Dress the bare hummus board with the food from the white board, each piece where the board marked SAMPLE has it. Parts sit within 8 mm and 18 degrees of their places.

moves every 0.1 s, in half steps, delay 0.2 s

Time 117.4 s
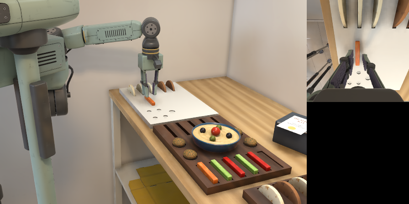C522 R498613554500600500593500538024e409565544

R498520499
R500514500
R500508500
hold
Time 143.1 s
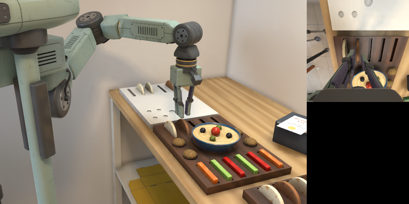C522 R525602495500600500593500537017e445549539

R460488595
R459494597
R458496599
R458498599
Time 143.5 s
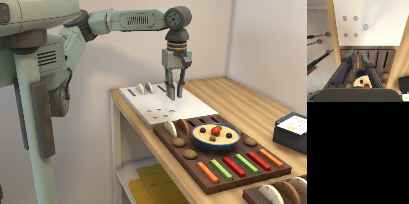C522 R518597512500600500593500537020e434550542

R459500597
R457502596
R458502594
R457500596
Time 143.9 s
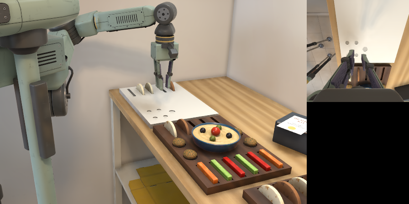C522 R509597533500600500593500537020e421555543

R458500599
R459504597e472492492
R460510595e476482490
R460518595e484492495
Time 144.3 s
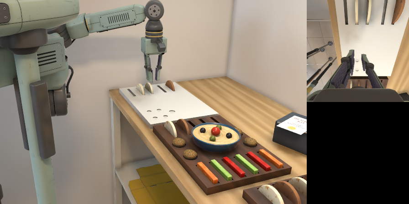C522 R499597557500600499593500537020e411557542

R460526591e487512502
R465538579
R473544563
R485542540
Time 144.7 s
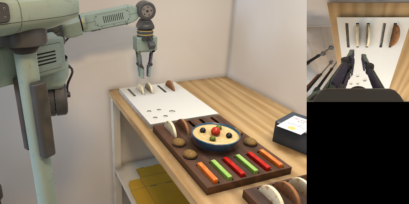C522 R490601576500600499593500537020e408559542

R494530517
R499516506
hold
R501500498
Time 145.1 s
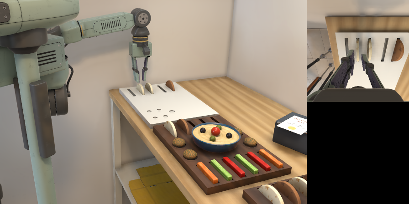C522 R487609584500600500593500537020e408562543

hold
hold
hold
R500516500
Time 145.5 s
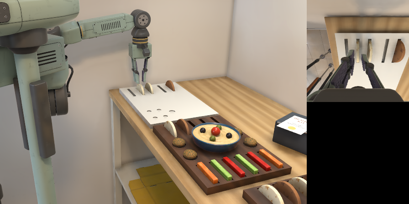C522 R487609584500600500593500537020e408562543

R500534500500498500500
R500538500
R500530500
R500520500
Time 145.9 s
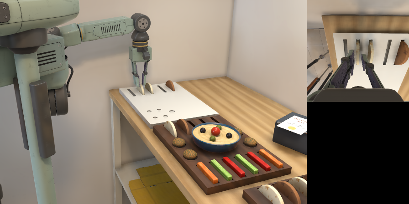C522 R487615584500600500593500538020e407565543

R500512500
hold
hold
R500500500500500500489
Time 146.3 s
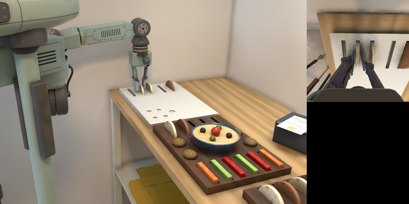C522 R487618584500600500593500538020e407566543

hold
hold
hold
R500500500500500500497
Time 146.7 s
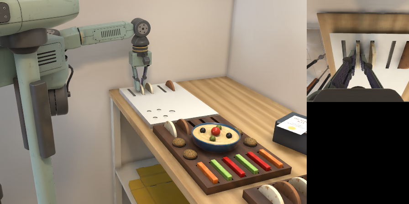C522 R487618584500600500593500538009e407566543

hold
hold
R500484500
R500464500
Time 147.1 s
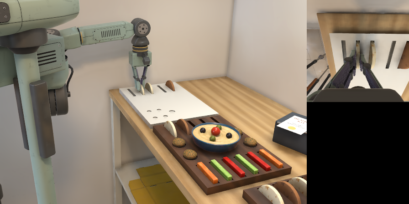C522 R487618584500600500593500538008e407566543

R501436498
R505420491
R523436460
R541462429
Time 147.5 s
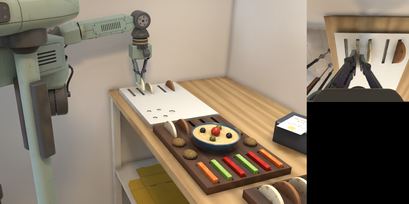C522 R487608584500600500593500538008e408562543

R551482414
R550490411
R552496408
R554498409
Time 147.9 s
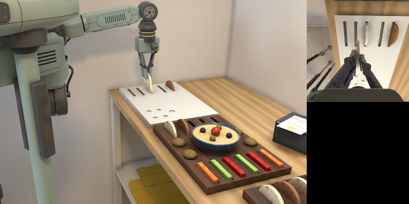C522 R496600569500600501593500538008e411557542

R553498411
R552500408
R551500409
R552500412
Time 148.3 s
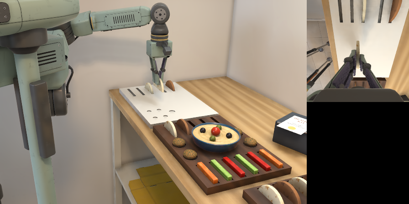C522 R509600546500600501593500538008e420553542

R551500409
R551502409
R551504409
R553510411
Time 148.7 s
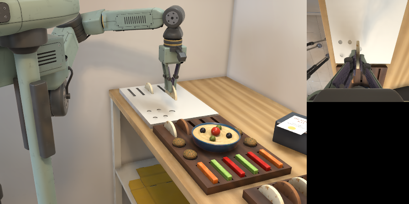C522 R520600527500600501593500538008e432550542

R552518412
R548526415498502499500
R541536426
R535544439
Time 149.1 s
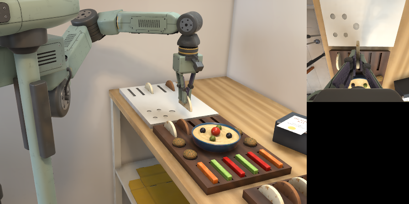C522 R531603508500600500593500538008e447549539

R522540464500500500500
R508528486
R500514496
R500504500
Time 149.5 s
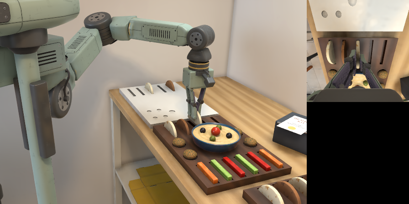C522 R536611499499600501593500537008e455551538

hold
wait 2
R499500502
R500500504
R500504504
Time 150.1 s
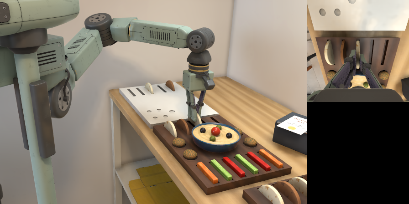C522 R536612499500600500593500537008e455552538

R499508502
R500512500
R500512500
R500512500
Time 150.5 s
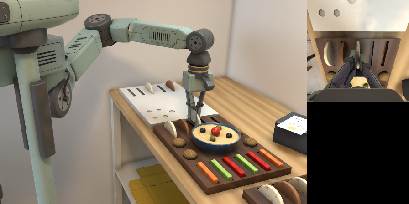C522 R536614500500600500593500537008e454552539

R500500500
hold
hold
hold
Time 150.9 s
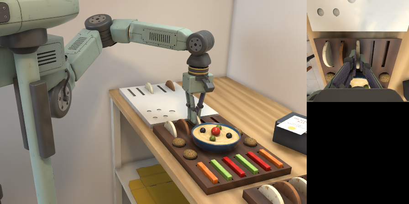C522 R536614500500600500593500537008e455553538

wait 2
R498498499
R498494499
R500492500
R501496498
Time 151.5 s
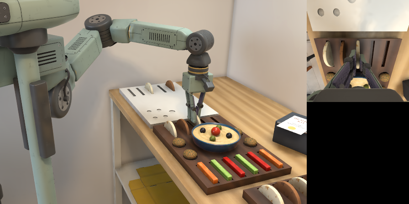C522 R536613499500600500593500537008e454552539

R501500494
R500506496
R501510498
R500510500
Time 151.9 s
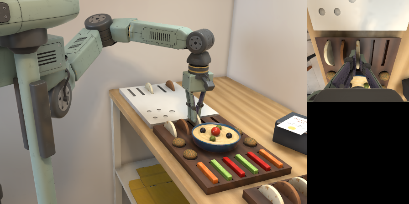C522 R536613499500600500593500537008e455552538

R500510500
R500510500500498500500
R500510500
R500508500
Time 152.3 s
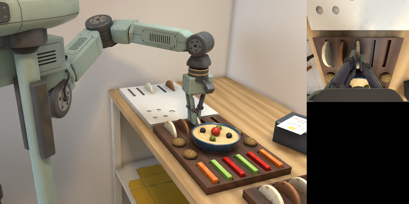C522 R536616499500600500593500538008e455553539

hold
R500502500
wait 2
R500500500500500500509
hold
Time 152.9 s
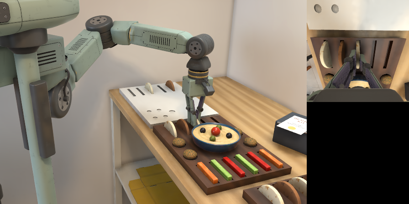C522 R536617499500600500593500538008e455554539

hold
hold
hold
hold
